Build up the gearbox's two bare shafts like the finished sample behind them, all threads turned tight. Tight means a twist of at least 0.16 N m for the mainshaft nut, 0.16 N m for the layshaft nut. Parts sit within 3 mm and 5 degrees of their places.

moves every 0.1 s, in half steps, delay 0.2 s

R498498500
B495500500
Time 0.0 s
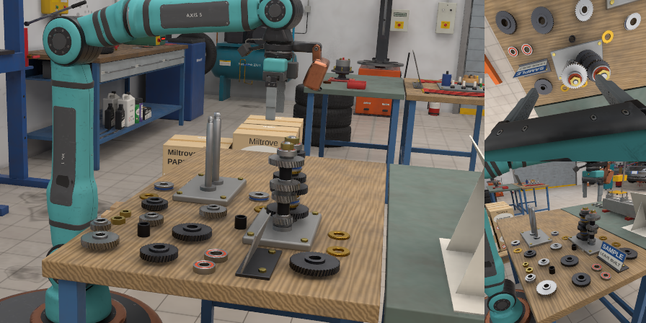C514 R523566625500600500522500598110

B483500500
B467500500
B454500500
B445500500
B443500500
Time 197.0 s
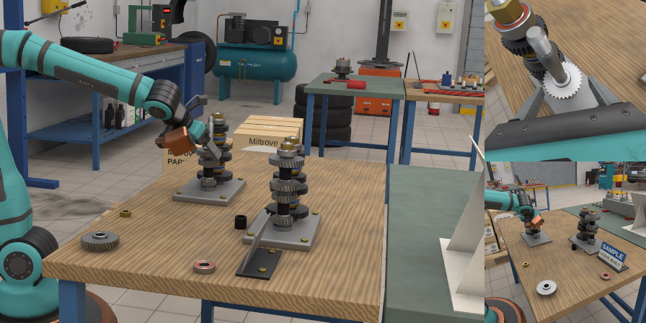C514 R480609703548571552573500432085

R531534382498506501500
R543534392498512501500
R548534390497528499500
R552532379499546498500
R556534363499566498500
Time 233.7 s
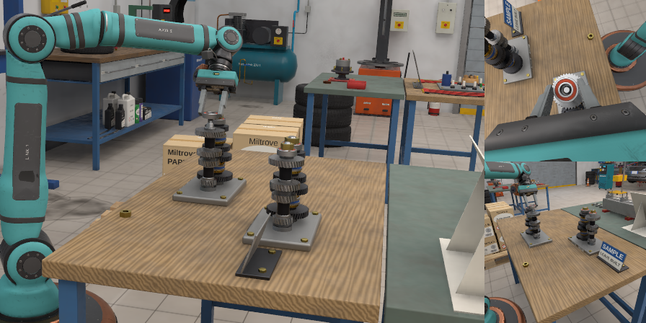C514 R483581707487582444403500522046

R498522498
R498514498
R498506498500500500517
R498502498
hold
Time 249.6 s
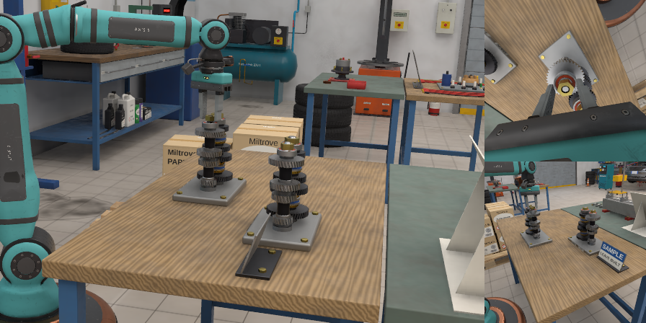C514 R483584709500600500408500539041

R498498500500348500500
R498498500500364500500
R498498499499386502500
R498498499499414502500
R498498499500440500473
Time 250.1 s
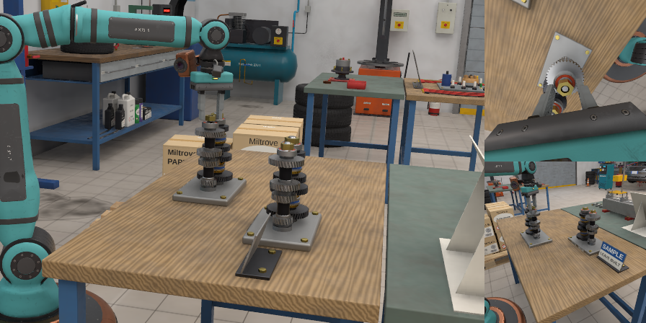C514 R483584709500600500418500443041

R497498500500464500500
hold
hold
R497496499499504498500
R497496499499530498500
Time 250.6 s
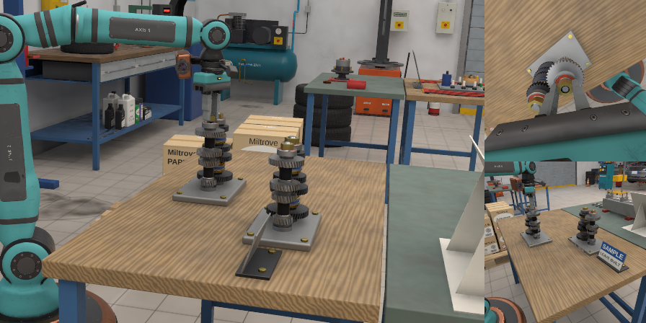C514 R483584709500600500442500419027

R497496500500564500500
R497498500500600500500
R497498500500626500500
R498498499500640500500
R498498499500646500500
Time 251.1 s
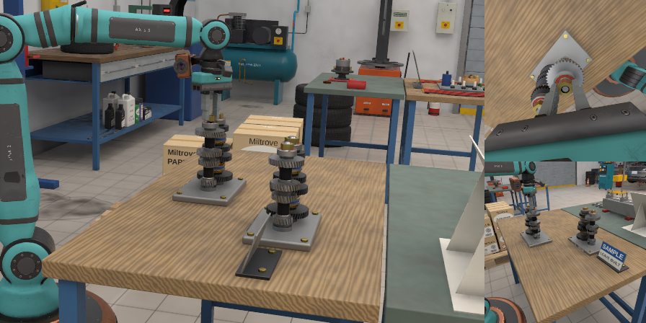C514 R483584709500600500422500437026

R498498499500648500500
R498498500500650500500
R498498500500650500500
R498496501500650500500
R499496498500650500500
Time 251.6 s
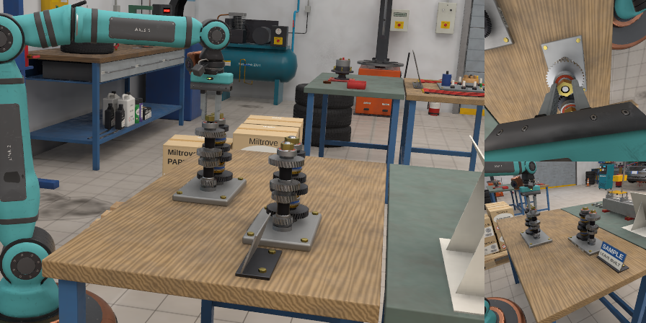C514 R483584709500600500408500538026

R499496498500650500500
R498496499498650499500
R498496499498650499500
R498496500498650500500
R500496498498650498500
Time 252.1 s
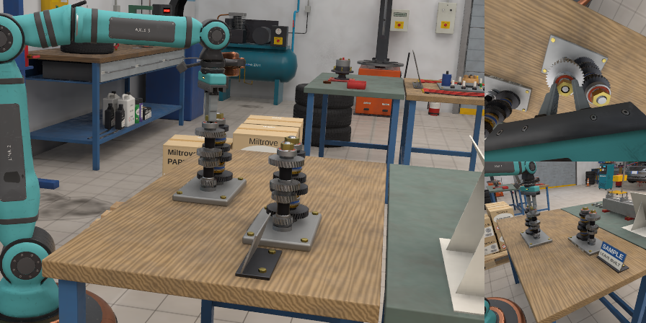C514 R483584709500600500474500597026

R500496498500650498500
R499496498499650498500
R499496498499650498500
R499496499499650499500
R499496497498652499500
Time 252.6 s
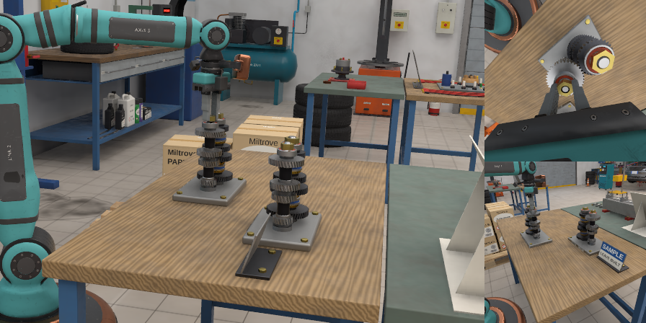C514 R483584709500600501576500565026

R499496497498652499500
R498496498498650500500
R498496498498650500500
R497496497498648500500
R498496496498634501500
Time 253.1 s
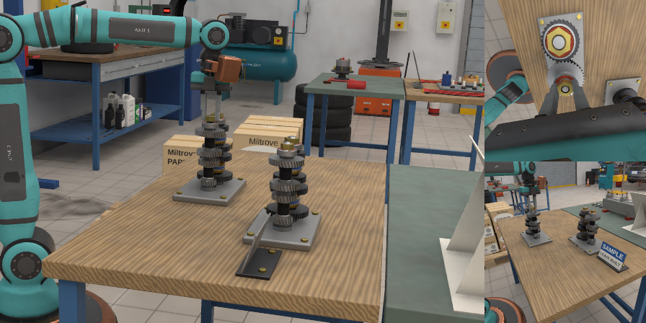C514 R483584709500600500595500469026

R498496497500614500500
R497496497500576500500
R497496498499542502500
hold
hold
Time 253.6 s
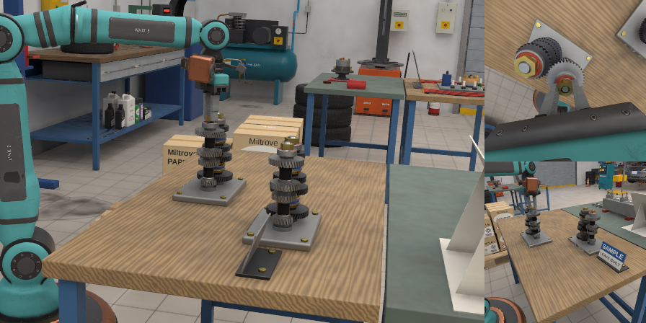C514 R483584709500600500546500411026

R496496498500502500500
hold
hold
R496496498500500500515
hold
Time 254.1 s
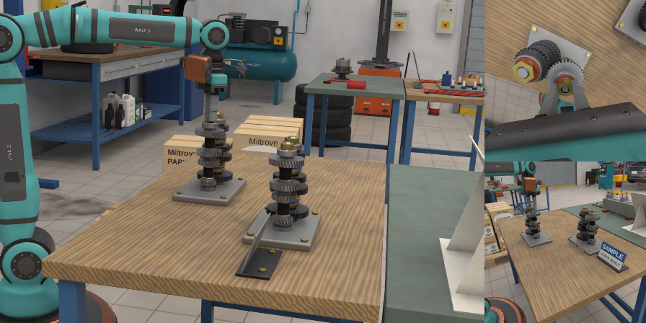C514 R483584709500600500541500409026

hold
hold
R498498499500496500500
R498498499500472500500
R498498499500440500500
R498498499500402500500
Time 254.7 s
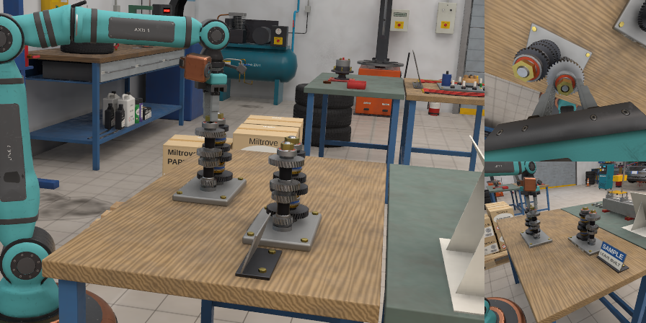C514 R483584709500600500542500409041

R498498499500374500500
R498498499500358500500
R497498500500350500500
R497498499500348500500
R497498499500346500500
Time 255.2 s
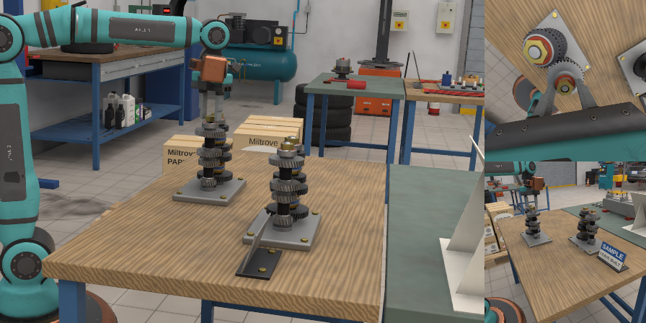C514 R483584709500600500587500450041

R498498498500346500500
R498498500500346500500
R498498499501346498500
R497498501501346498500
R497498500503346500500
